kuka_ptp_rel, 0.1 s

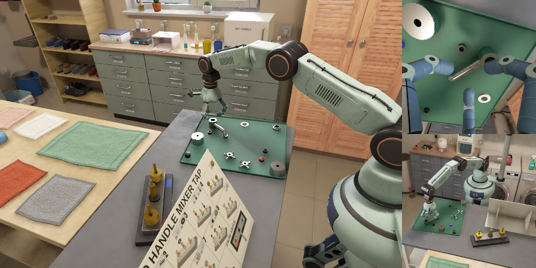R joints 25 59 47 3 69 76, 616 -283 93, 0 1 -100, -20 -98 -1, 47, tips 0 -31 133, 28 16 133, -28 16 132. Torso joints 312. Base. Camera 262 685 738, 32 -75 -59, -93 -36 -5

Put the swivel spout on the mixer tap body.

PTP_REL {A1 0.73, A2 2.00, A3 -3.25, A4 0.15, A5 1.23, A6 0.01}
GRIP(47.0)
